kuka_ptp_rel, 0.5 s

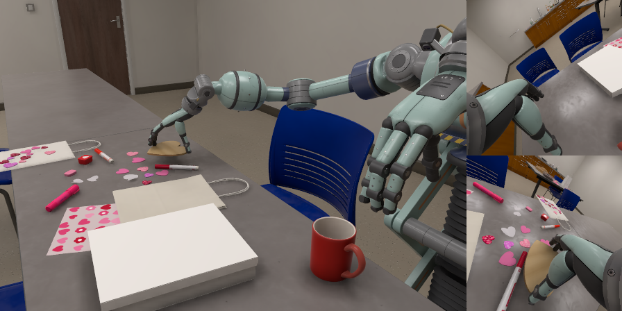R joints 23 66 -6 75 44 -70 37, 521 -690 55, 0 3 -100, 69 -72 -2, 96, tips 16 -1 125, 21 128 109, 2 123 116, -13 129 106. L joints 110 41 -88 112 -106 86 -108, 544 127 277, 0 0 -100, -100 0 0, 96, tips 15 12 123, 21 -106 124, 4 -106 125, -13 -107 122. Torso joints 278. Camera 930 378 480, -47 -80 -37, -86 51 -1

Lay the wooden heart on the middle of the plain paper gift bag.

R: PTP_REL {A1 4.46, A2 -6.04, A3 -5.10, A4 10.64, A5 -3.42, A6 -5.04, A7 1.68}
